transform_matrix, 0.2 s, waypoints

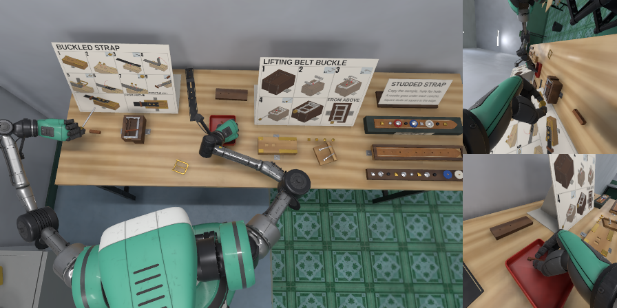R 576 -243 25, 47 8 -88, 30 -95 8, 0, tips 15 36 124, 17 54 126, 6 44 66, -10 41 59, -21 40 54. L 601 300 132, 45 -43 -78, 51 84 -17, 3, tips 15 -35 124, 16 -60 124, 6 -45 62, -10 -43 56, -22 -42 51. Base. Camera 121 -187 1149, 28 -5 -96, -16 -99 1
right matrix: 0.832 0.298 0.468 0.576 0.298 -0.952 0.075 -0.243 0.468 0.077 -0.880 0.025; gripper: 0.000; thumb: 0.015 0.036 0.124; index: 0.017 0.054 0.126; middle: 0.006 0.044 0.066; ring: -0.010 0.041 0.059; little: -0.021 0.040 0.054
left matrix: -0.734 0.510 0.448 0.601 0.322 0.842 -0.433 0.300 -0.598 -0.173 -0.782 0.132; gripper: 0.003; thumb: 0.015 -0.035 0.124; index: 0.016 -0.060 0.124; middle: 0.006 -0.045 0.062; ring: -0.010 -0.043 0.056; little: -0.022 -0.042 0.051
base: 0.000 0.000 0.000

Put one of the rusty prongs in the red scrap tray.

right matrix: 0.832 0.298 0.469 0.576 0.298 -0.952 0.075 -0.243 0.468 0.077 -0.880 0.026; gripper: 0.001; thumb: 0.015 0.033 0.124; index: 0.016 0.057 0.126; ring: -0.010 0.041 0.060
left matrix: -0.734 0.511 0.448 0.601 0.321 0.842 -0.433 0.301 -0.599 -0.173 -0.782 0.132; gripper: 0.000; thumb: 0.017 -0.049 0.119; index: 0.018 -0.047 0.119; middle: 0.006 -0.045 0.063; ring: -0.010 -0.043 0.055; little: -0.021 -0.042 0.051
